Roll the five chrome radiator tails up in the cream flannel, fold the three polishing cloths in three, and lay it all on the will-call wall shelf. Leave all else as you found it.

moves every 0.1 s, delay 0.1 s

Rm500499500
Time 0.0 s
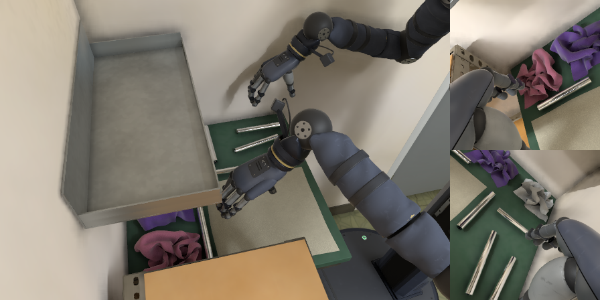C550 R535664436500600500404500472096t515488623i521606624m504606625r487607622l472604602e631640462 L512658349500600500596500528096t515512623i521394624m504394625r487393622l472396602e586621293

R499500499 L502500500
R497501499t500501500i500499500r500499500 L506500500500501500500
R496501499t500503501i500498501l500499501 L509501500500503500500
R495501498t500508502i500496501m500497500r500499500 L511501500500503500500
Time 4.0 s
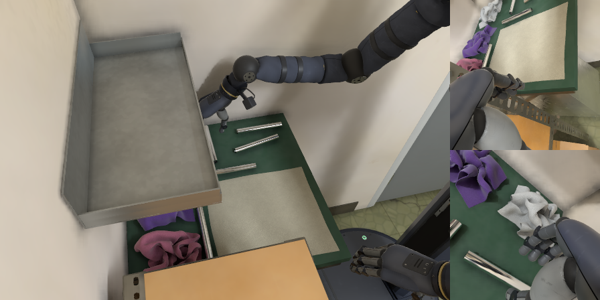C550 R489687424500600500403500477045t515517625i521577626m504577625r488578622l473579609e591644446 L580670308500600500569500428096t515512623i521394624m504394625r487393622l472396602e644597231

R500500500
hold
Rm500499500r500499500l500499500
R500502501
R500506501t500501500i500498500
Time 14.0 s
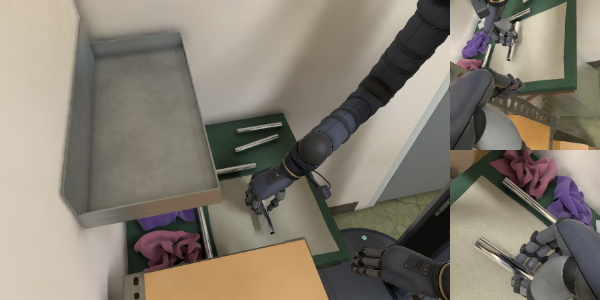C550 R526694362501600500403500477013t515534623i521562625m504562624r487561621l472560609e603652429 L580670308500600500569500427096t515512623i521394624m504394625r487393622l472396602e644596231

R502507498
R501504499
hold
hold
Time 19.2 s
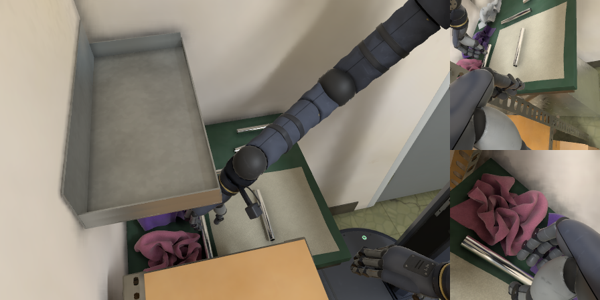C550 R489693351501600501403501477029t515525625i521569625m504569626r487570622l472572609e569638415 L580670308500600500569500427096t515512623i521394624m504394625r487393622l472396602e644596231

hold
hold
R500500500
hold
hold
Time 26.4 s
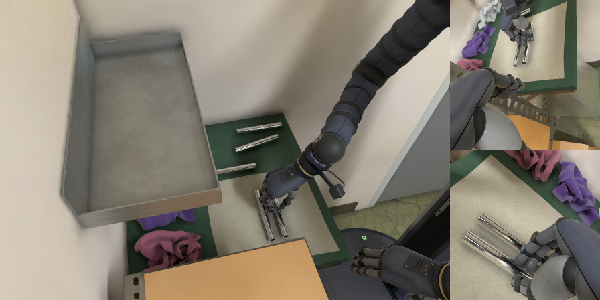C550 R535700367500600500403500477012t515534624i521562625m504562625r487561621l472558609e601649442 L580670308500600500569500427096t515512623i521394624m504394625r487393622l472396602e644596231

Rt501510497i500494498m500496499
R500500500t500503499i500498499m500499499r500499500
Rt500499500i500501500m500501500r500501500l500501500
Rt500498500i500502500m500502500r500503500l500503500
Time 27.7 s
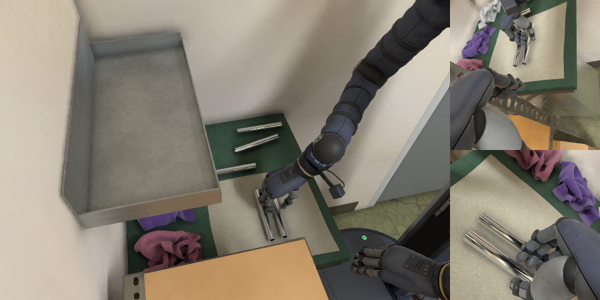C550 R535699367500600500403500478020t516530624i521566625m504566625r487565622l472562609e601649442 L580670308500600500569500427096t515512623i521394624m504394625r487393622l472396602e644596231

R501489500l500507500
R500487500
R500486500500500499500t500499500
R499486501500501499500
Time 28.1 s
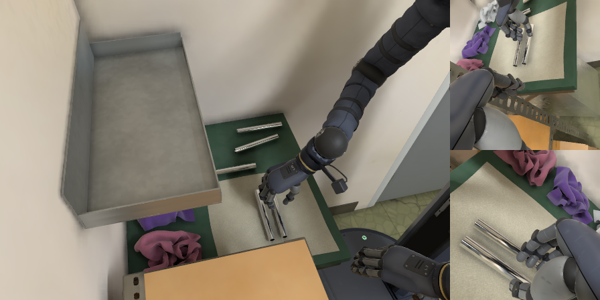C550 R535694367500600500403500478022t515528624i521566625m504566625r487566622l472569609e601648443 L580670308500600500569500427096t515512623i521394624m504394625r487393622l472396602e644596231

R498488502500503500500t500498500i500501500m500501500r500501500
R495492505500507500500e497500498
R494496507500510500500
R492498508500511500500
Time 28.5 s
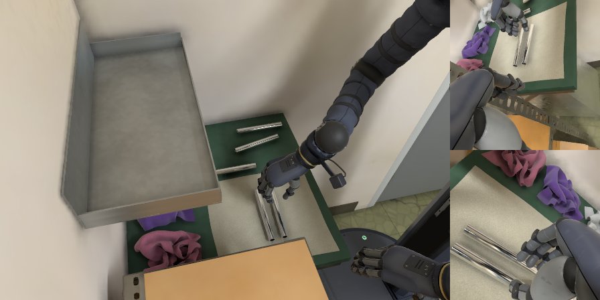C550 R534690369500600500401500485025t515527624i521566625m504567625r487567622l472569609e600648443 L580670308500600500569500427096t515512623i521394624m504394625r487393622l472396602e644596231

R492499508501512500500i500501500l500501500
R492498509501513500500
R491498509500513500500
R491499509500513500500
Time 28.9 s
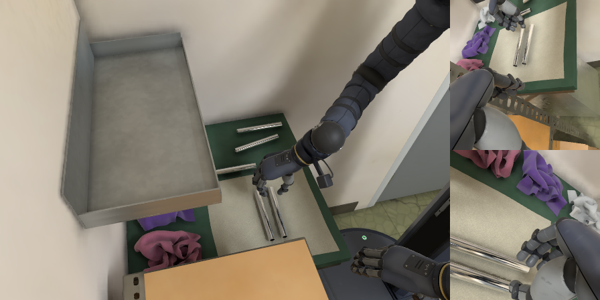C550 R530689373500600500400500504026t515527624i521567625m504567625r487567622l472570609e601649439 L580670308500600500569500427096t515512623i521394624m504394625r487393622l472396602e644596231

R491499509500513500500t500499500m500501500r500501500l500501500
R492499509500512500500
R492499509500512500500i500501500m500501500
R492498509501513500500
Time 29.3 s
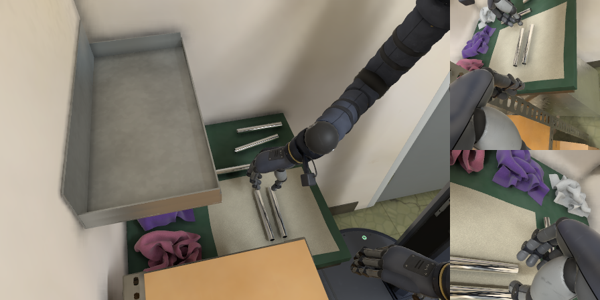C550 R526688377501600500403501523027t515526624i521568625m504568625r487568622l472570609e601651435 L580670308500600500569500427096t515512623i521394624m504394625r487393622l472396602e644596231

R491498509501513500500
R491499509500513500500
R491499509500513500500t500499500m500501500r500501500l500501500
R492498509501513500500e494499492
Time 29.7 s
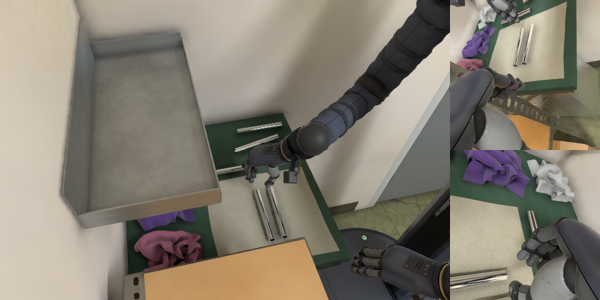C550 R523688381501600500409501542027t515526624i521568625m504568625r487568622l472571609e600651430 L580670308500600500569500427096t515512623i521394624m504394625r487393622l472396602e644596231

R492498509500512500500e492499494
R491499509500512500500e490498496
R491499509500513500500t500499500i500501500r501501500l500501500e486496499
R491499509501513500500e488496497
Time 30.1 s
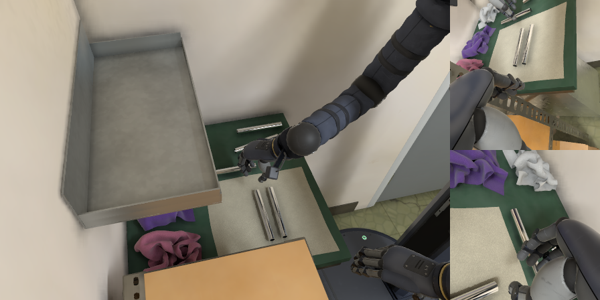C550 R519687385501600500419501559029t515525624i521568625m504569625r487569622l472571609e597651427 L580670308500600500569500427096t515512623i521394624m504394625r487393622l472396602e644596231

R491498509501513500500t500499500i500501500m500501500r500501500
R492498509500513500500i500501500
R492498509500512500500
R491499509500512500500
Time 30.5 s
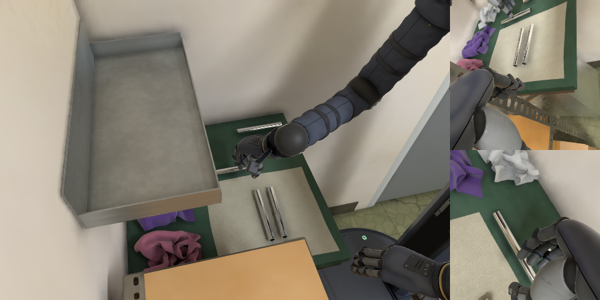C550 R515687389501600500433500574030t515524624i521570625m504570625r487570622l472572609e592650424 L580670308500600500569500427096t515512623i521394624m504394625r487393622l472396602e644596231

R491500509500513500500t500499500i500501500m500501500r500501500l500501500
R490503510500513500500
R490505509500513500500
R490507507501512500500
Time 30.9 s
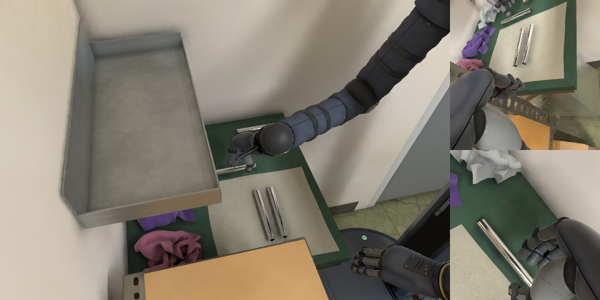C550 R511687393501600500449501586032t515524624i521571625m504571626r487571622l472573609e589649420 L580670308500600500569500427096t515512623i521394624m504394625r487393622l472396602e644596231

R490507507501511501500t500499501
R491507507500510501500
R492506506500509500500t500499500
R493505506500508500500
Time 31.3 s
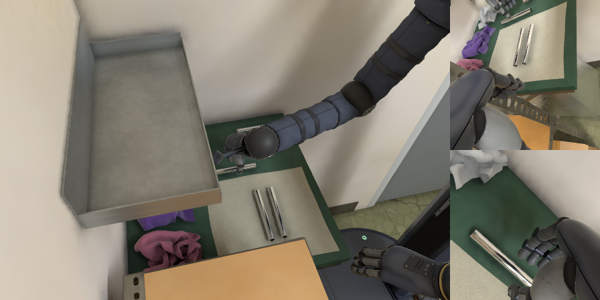C550 R506691396500600500464500593033t515523625i521571625m504571626r487571622l472573609e585647415 L580670308500600500569500427096t515512623i521394624m504394625r487393622l472396602e644596231

R494505505500507500500
R494504504500506500500
R495504503500505500500
R496503503500505500500
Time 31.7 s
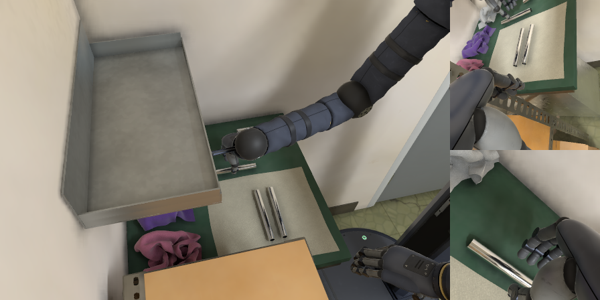C550 R504693398501600500474500596034t515522624i521571625m504571626r487571622l472573609e582645412 L580670308500600500569500427096t515512623i521394624m504394625r487393622l472396602e644596231

R497502503500504500500
R498501502
hold
hold
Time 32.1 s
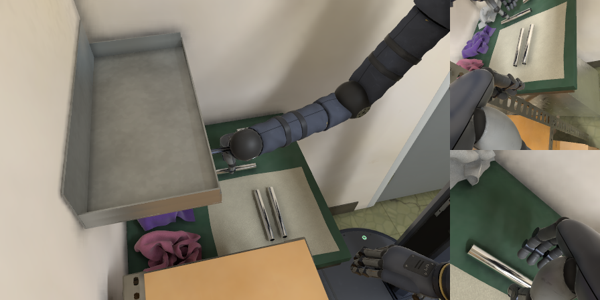C550 R503694399501600500478500598034t515522624i521571625m504571626r487571622l472573609e580644411 L580670308500600500569500427096t515512623i521394624m504394625r487393622l472396602e644596231

R500502500
R500506501m500499500
R500508501t500501500i500499500
R501510501t501500500i499500500r500499500l500499500
R501510501500500501500t501505500i500498500m500499500
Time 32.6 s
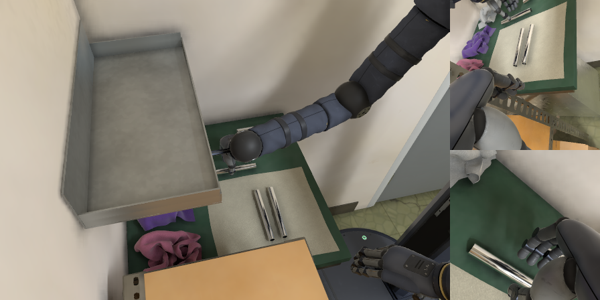C550 R502696399501600500478500598033t515522624i521571625m504570625r487571622l472573609e580645411 L580670308500600500569500427096t515512623i521394624m504394625r487393622l472396602e644596231

R500510501t500501500i500499500
R500509501t500504500i500498500m500499500
R500506501t500499500i500501500m500500499
Rt500499500i500501500m500501500
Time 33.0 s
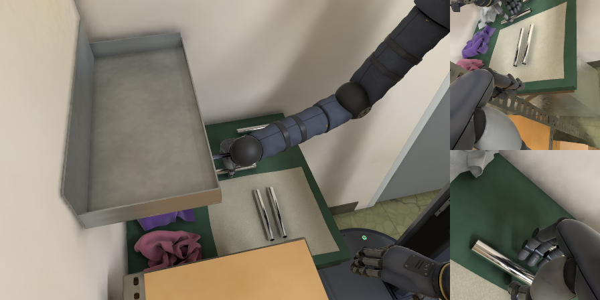C550 R502700400500600500478500598029t515525624i521569625m504569625r487570622l472572609e581645411 L580670308500600500569500427096t515512623i521394624m504394625r487393622l472396602e644596231

R500501500i500501500m500501500
Rt500504500i500496500m500496500r500496500l501495500
Ri500495500m500495500r500495500
Ri500495500m500495500r500495500
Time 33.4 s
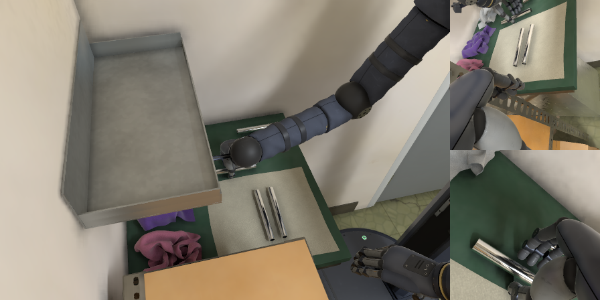C550 R503701400500600500478500598029t515525624i521569625m504569625r487570622l472571609e581645411 L580670308500600500569500427096t515512623i521394624m504394625r487393622l472396602e644596231

Rt500503500i500498500m500499500
Rt500501500i500499500m500499500
Rt500504499i500497499
Rt500502500i500497500m500497500r500496500l500497500
Ri500499500m500499500l500496500
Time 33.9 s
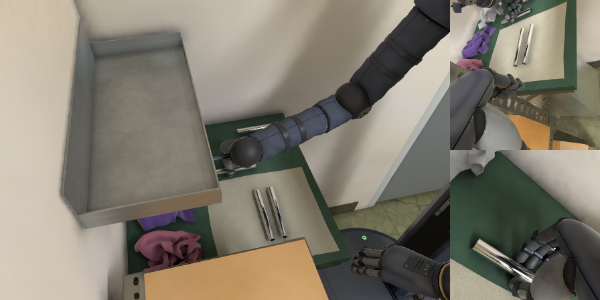C550 R502701400500600500478500598019t515530624i521564625m504565625r487565622l473567609e581645411 L580670308500600500569500427096t515512623i521394624m504394625r487393622l472396602e644596231

Rt500505499i500498500m500499500r500495500l500494500
Rt501510497i500495498m500498499r500499500l500498500
Rt501513496i500493498m500496499r500497499l500497500
Rl500498500
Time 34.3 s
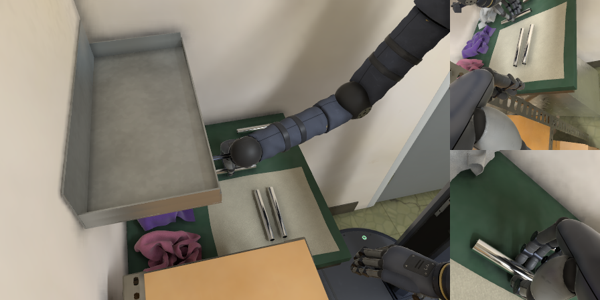C550 R502701400500600500478500598014t515533624i521562625m504563625r487561622l473562609e581645411 L580670308500600500569500427096t515512623i521394624m504394625r487393622l472396602e644596231

hold
Ri499493498r501497499
Rl500499500
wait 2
R501497500
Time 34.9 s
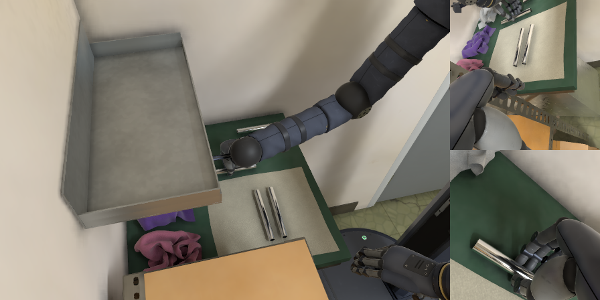C550 R502701400500600500478500597013t516534624i521561625m504562625r488561622l473559609e581645411 L580670308500600500569500427096t515512623i521394624m504394625r487393622l472396602e644596231

R501494500
R501491500
R502489500e499500505
R502486499
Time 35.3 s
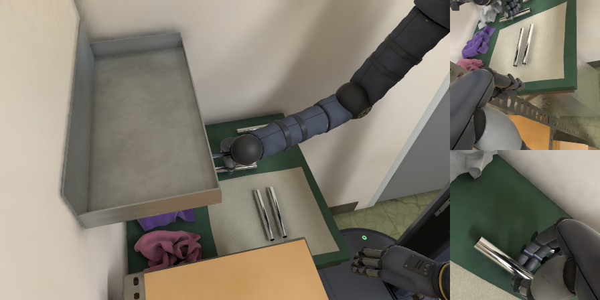C550 R503698400500600500478500598013t516534623i520561625m504562625r488559621l473559609e581645411 L580670308500600500569500427096t515512623i521394624m504394625r487393622l472396602e644596231

R502485499
R502485499500499500500t501512496m500496498r499500500
R503485499500498500500
R504487498500496500500
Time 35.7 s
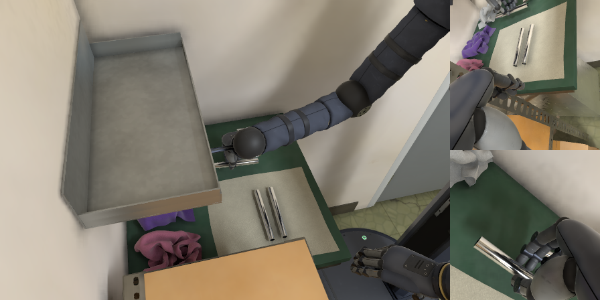C550 R504692399499600500477500597012t516534623i520562625m504562625r487559621l473559609e581645413 L580670308500600500569500427096t515512623i521394624m504394625r487393622l472396602e644596231

R506490496500494500500
R509494495500492500500
R511497494500489499500
R511498493500488500500
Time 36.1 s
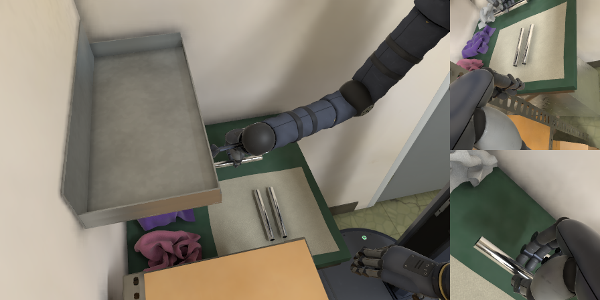C550 R507688397500600500467500594012t516534623i520562625m504561625r487559621l473559609e584647415 L580670308500600500569500427096t515512623i521394624m504394625r487393622l472396602e644596231

R512499493500488500500
R512499493500488500500
R512498493500487500500
R512498493500487500500
